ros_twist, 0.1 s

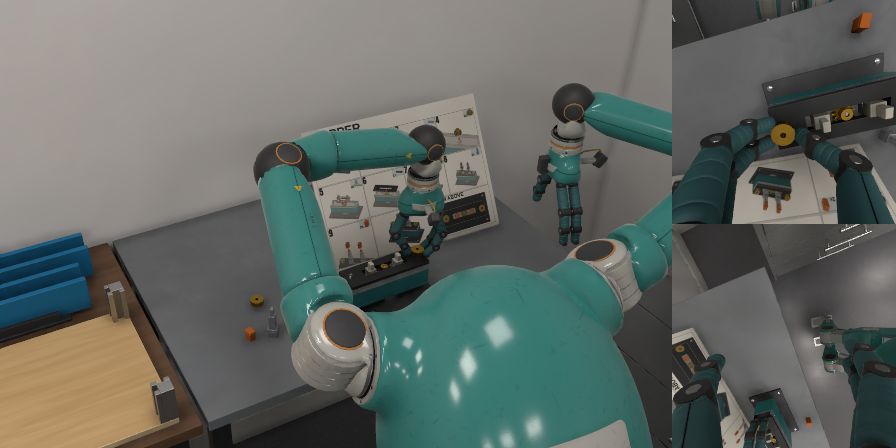R 336 -313 188, -1 0 -100, -98 18 1, 126, tips 0 -75 146, 12 74 147, -12 74 147. L 446 -85 97, 0 1 -100, 17 98 1, 20, tips 0 20 146, 12 -17 147, -12 -16 147. Base. Camera -696 543 1060, 76 -30 -57, -37 -93 0

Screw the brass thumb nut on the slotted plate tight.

right_twist: {linear: {x: 0.000, y: 0.000, z: 0.000}, angular: {x: 0.00, y: 0.00, z: 0.00}}
right_gripper: {position: 0.126}
right_thumb: {thumb_x: 0.000, thumb_y: 0.000, thumb_z: 0.000}
right_index: {index_x: 0.000, index_y: 0.000, index_z: 0.000}
right_middle: {middle_x: 0.000, middle_y: 0.000, middle_z: 0.000}
left_twist: {linear: {x: 0.000, y: -0.003, z: -0.008}, angular: {x: -0.01, y: 0.00, z: -0.95}}
left_gripper: {position: 0.001}
left_thumb: {thumb_x: 0.000, thumb_y: -0.097, thumb_z: -0.050}
left_index: {index_x: 0.000, index_y: 0.075, index_z: -0.028}
left_middle: {middle_x: 0.000, middle_y: 0.067, middle_z: -0.028}
cmd_vel: {linear: {x: 0.000, y: 0.000}, angular: {z: 0.00}}
